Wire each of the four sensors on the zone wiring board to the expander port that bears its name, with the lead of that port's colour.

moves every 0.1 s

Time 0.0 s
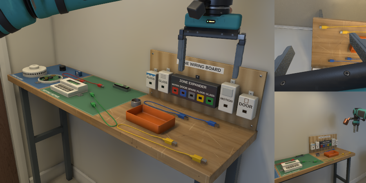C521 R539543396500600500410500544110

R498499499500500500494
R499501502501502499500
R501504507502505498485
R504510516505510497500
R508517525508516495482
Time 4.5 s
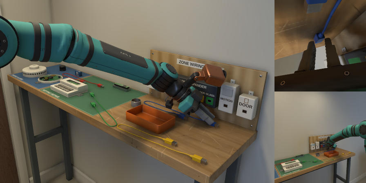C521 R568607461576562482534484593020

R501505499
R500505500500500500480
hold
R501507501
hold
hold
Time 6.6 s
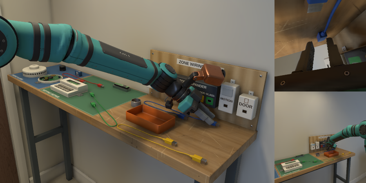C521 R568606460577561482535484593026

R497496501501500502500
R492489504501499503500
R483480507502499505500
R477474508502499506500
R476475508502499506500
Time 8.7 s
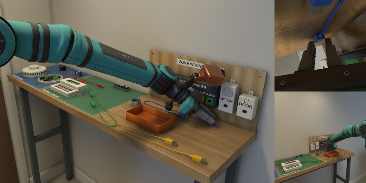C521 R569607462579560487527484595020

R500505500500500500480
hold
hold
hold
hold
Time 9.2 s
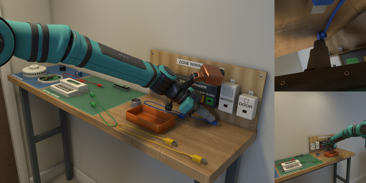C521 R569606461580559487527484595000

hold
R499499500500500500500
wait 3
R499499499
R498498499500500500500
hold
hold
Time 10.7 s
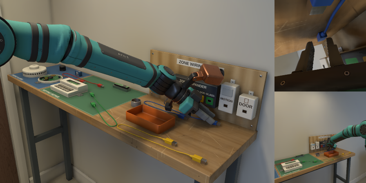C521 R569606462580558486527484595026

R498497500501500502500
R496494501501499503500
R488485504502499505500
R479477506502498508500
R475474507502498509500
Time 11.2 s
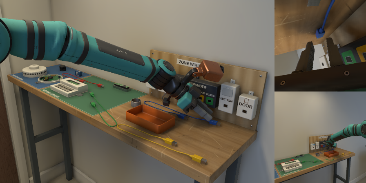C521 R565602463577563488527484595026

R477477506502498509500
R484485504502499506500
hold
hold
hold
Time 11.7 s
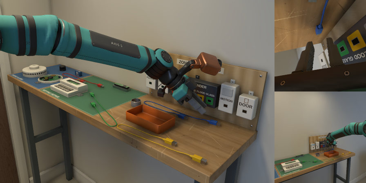C521 R560598464572568491527484595026

R498498500
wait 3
R505503498501500498500
R511508496503500496503
R520516494504501493500
R525522494505501492500
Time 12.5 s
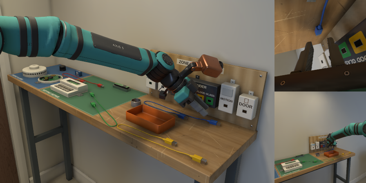C521 R563600463574566492527481595029

R523523496505501493500
R518521498503500495491
R509514500
R504508500
hold
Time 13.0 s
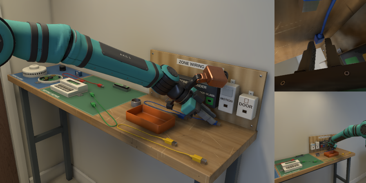C521 R570607463579561494526476594020

R500503500
R499502500500500500480
hold
hold
R499501499
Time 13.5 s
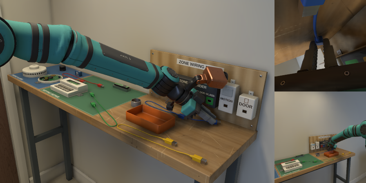C521 R570608463579561494526476594013

hold
hold
R499492499
R498480498500498501500
R497461495499495501500
R494443491498492501500
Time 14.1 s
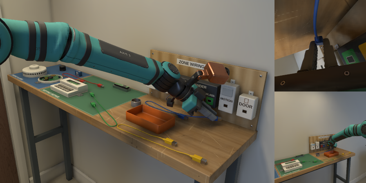C521 R570602462578562496523476594013

R492429488498490501500
R492421486497488501500
R491416484497487501500
R491414484497486502500
R490413483497486502500
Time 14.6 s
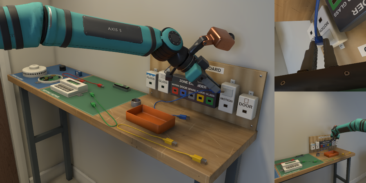C521 R567572457577564506509481598013

R490413483497486502500
R490413484497486501500
R490413483497486501500
R489413481497486501500
R487415478497485501500
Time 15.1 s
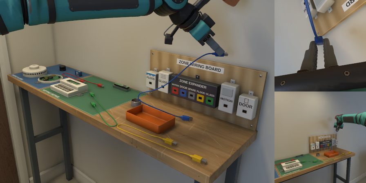C521 R564540450573566517491485598013

R482420471496484501500
R476429462496482501500
R468453451496481500500
R463481443496481500500
R467516444496481498500
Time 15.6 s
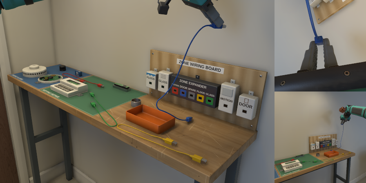C521 R554520434567568530468490594013

R476543451497482497500
R491564467497482497500
R506575481497483497500
R518579496497484496500
R527579506498485496500
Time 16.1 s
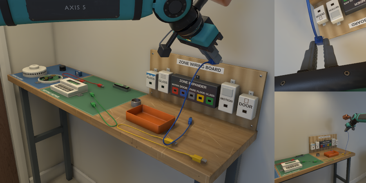C521 R553545424562566542447496585013

R532577513499486496500
R535575517499486496500
R537573519499487496500
R537571521499487496500
R538564524499489496500
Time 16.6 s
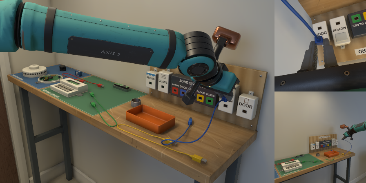C521 R567574431557564552432500574013

R537555526500491497500
R536542527
R534531527500497499500
R529521525
R523514521
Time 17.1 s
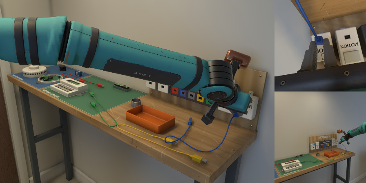C521 R581589441554564555428502569013

R514508514
hold
hold
hold
hold
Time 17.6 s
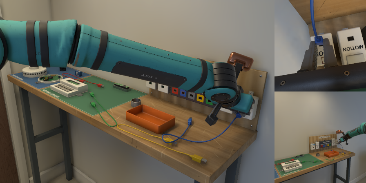C521 R584591444554563555428502569013

hold
hold
hold
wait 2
R500498501500500499500
R502497503500499499500
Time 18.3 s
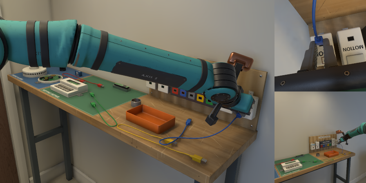C521 R584591444555563555428502569013

R503497504
R504498505500499499500
R504498505
R504498506
R504498506
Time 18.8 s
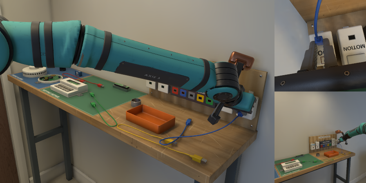C521 R586591446555563556427503569013

R504498506
R505498506
R506498507
R506498507
R506498507
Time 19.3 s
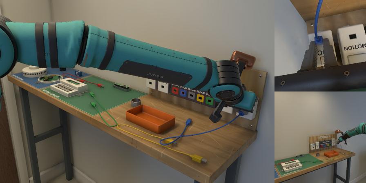C521 R587591447554564555427503568013

R508498509
R509499510
R510499511
R509499511
R499498500501500499500
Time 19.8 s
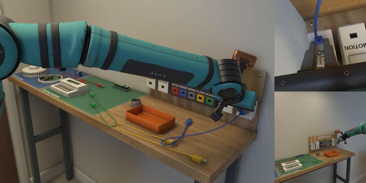C521 R588591448553565554427502569014

hold
hold
hold
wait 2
R497498499501500498500
R496498498
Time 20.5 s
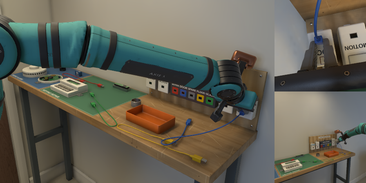C521 R588591448554564555427503569013

hold
hold
hold
R496498498500499501510
R497498499
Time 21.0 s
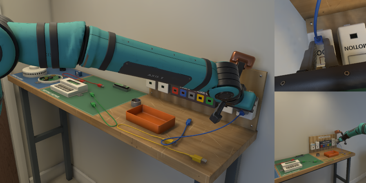C521 R588591448555562555427503569023

hold
hold
R499499500
R497497498
R495492496
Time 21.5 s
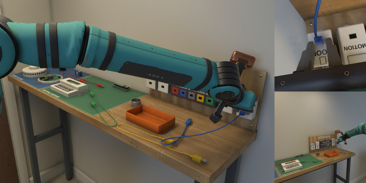C521 R588591448554563556427503568023

R490485494499499500500
R476481492499496501500
R460480493498493502500
R441486496497489503500
R427494501497486504500
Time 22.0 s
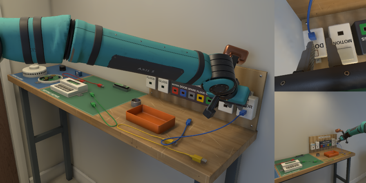C521 R578585446550564558423503564023

R419504507497484504500
R418512512498483504500
R427522517498485504500
R440529519499487503500
R457531517500490502500
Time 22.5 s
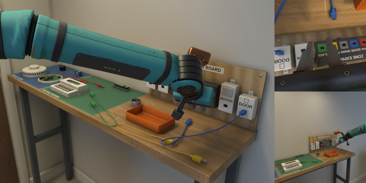C521 R550590451535568564412501548023

R471527514500493502500
R484517508
hold
R496502501500499500500
hold
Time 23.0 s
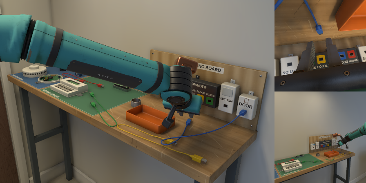C521 R543598454530569566409499542023

hold
hold
R501503506501500499500
R505509512503500499500
R509518521504500498500
R511525526505500498500
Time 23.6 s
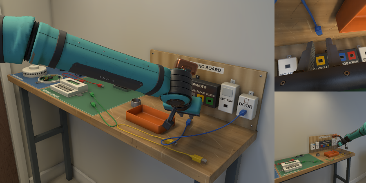C521 R544600457531567567409500542023

R510526524504500498500
R507523517503500498500
R503515509
hold
hold
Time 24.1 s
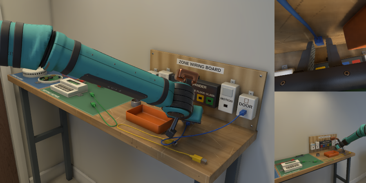C521 R547608464532564570409500542023

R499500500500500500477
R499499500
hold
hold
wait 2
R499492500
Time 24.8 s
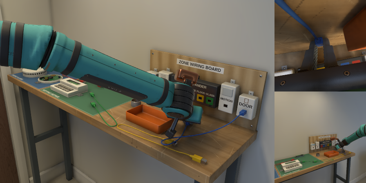C521 R547609464532564570409500542013

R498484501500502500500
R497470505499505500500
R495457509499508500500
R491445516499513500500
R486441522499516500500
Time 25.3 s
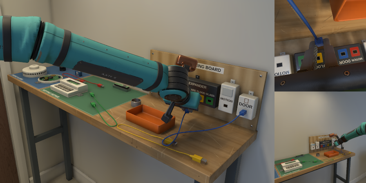C521 R546596467538565566413500550014

R475452531500518500500
R469468538501518499500
R476490541501515499500
R488506540501511499500
R501513533501507499500
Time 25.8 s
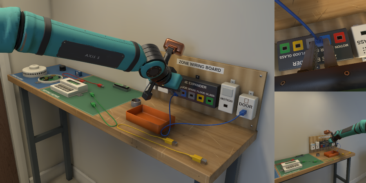C521 R539588481551565557425500566013

R506513525
R505508514
R502503507
hold
hold
hold
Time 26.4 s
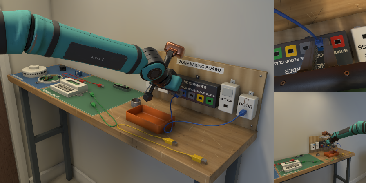C521 R541591487552564556427500568013

hold
R501498501501501500500
R502498502
R504499503501502501500
R504499504
R504499505
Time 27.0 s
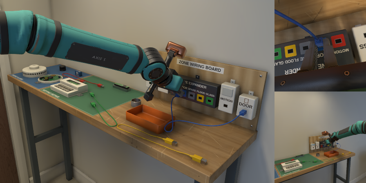C521 R542592487553564556428499569013

R504498505500500500500
R504498505
R505498506
R506498507
R506498507
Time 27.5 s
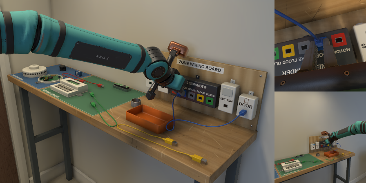C521 R543591489552565556428499569013

R506498508
R507499509
R508499509
R508498509
R510498511
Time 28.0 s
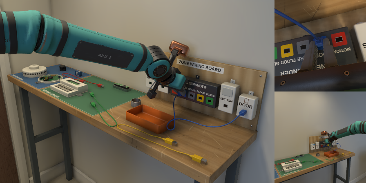C521 R544591490552566555428499569013

R499499500500500500500
R499499500501500498500
R499499499502500498500
hold
hold
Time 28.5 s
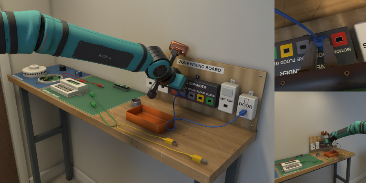C521 R545592490552565555428499569013

hold
R498498499501500499500
R498498498
hold
R497498498
hold
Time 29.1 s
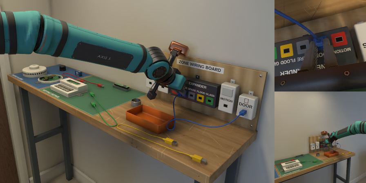C521 R545592490553564556428499569013

hold
R498498498500500500510
hold
hold
hold
hold
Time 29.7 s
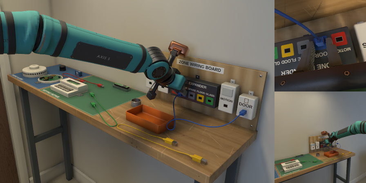C521 R544591490552564556428499569023

R498498499
R496492497
R491485494499498500500
R477480494498492501500
R461479495497485502500
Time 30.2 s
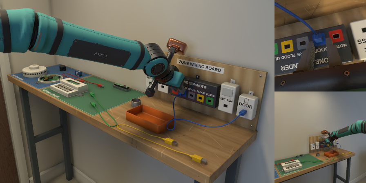C521 R541588489550565557425499566023

R443483498495477503500
R431489500494472503500
R422495500494468503500
R417499498495466502500
R414502496496465502500
